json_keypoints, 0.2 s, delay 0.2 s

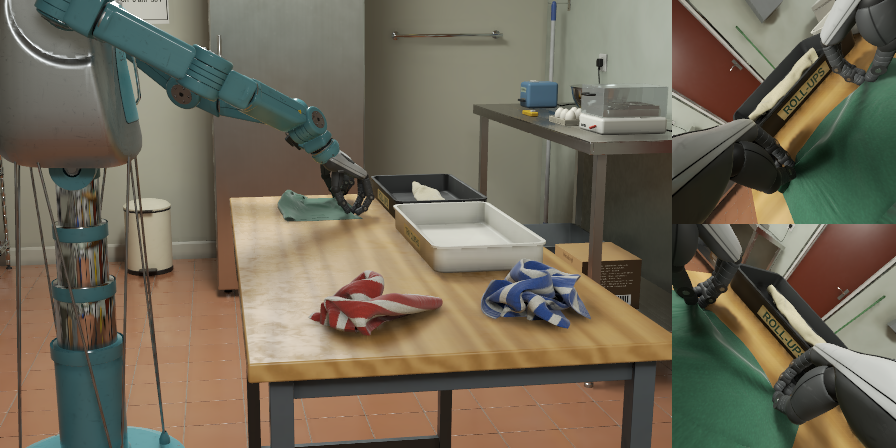R 614 -106 13, -2 0 -100, 99 14 -2, 2, tips 16 44 120, 21 56 123, 4 64 123. L 610 78 15, 1 0 -100, -99 14 -1, 0, tips 16 -45 122, 21 -55 126, 4 -51 123. Base. Camera 305 -2220 437, 13 97 -21, 99 -13 -1
{"right": {"points": [616.3, -105.0, 132.7, 603.2, -107.0, 12.9, 624.7, -104.1, 12.5], "thumb": [16.3, 43.6, 119.9], "index": [21.0, 56.5, 122.6], "middle": [4.0, 64.2, 123.5]}, "left": {"points": [608.5, 78.4, 135.1, 600.1, 79.8, 15.0, 619.9, 76.9, 15.3], "thumb": [16.2, -45.2, 122.5], "index": [20.8, -54.9, 125.8], "middle": [3.5, -50.9, 122.9]}, "base": [0.0, 0.0, 0.000]}

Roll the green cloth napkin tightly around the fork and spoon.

{"right": {"points": [620.7, -103.2, 131.4, 608.3, -105.2, 11.6, 628.1, -102.5, 11.2], "thumb": [17.6, 57.2, 114.6], "index": [19.9, 46.3, 119.7], "middle": [4.0, 57.3, 122.3]}, "left": {"points": [608.8, 78.6, 133.4, 600.2, 80.1, 13.3, 620.0, 77.2, 13.5], "thumb": [18.0, -65.2, 112.9], "index": [19.5, -35.3, 116.8], "middle": [4.1, -47.0, 120.8]}, "base": [-0.1, 0.0, 0.000]}
